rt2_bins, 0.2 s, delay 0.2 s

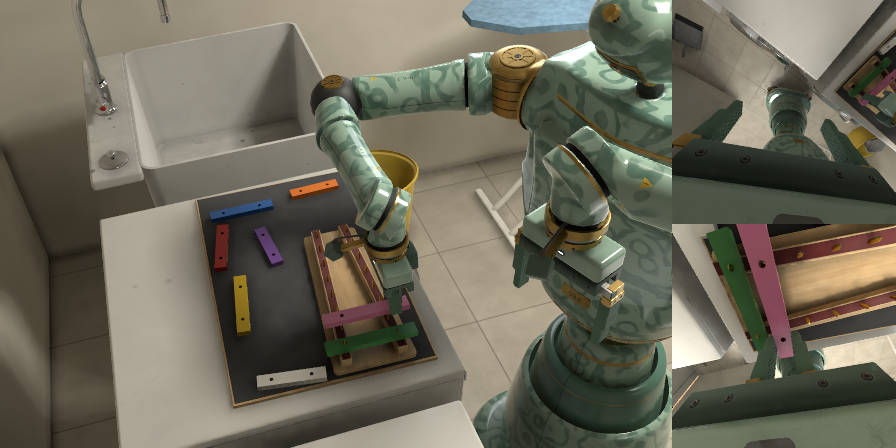R 421 -173 81, -5 3 -100, -40 -92 -1, 22. L 416 133 328, 0 0 -100, 0 -100 0, 110. Base. Camera 996 492 1056, -43 -61 -67, -78 62 -6

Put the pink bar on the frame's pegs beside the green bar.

0 127 128 124 128 128 127 255 128 128 128 128 128 128 0 128 128 128
